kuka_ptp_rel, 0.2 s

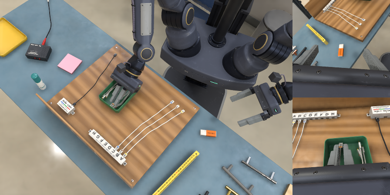R joints 8 17 4 131 40 -32 133, 495 -286 30, 76 -19 -62, -25 -97 0, 10. L joints 12 -6 1 132 54 39 42, 383 143 122, 49 -66 -57, -87 -30 -39, 110. Torso joints 440. Camera 803 -56 870, -40 -13 -91, -40 92 4

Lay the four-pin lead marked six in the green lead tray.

; hold
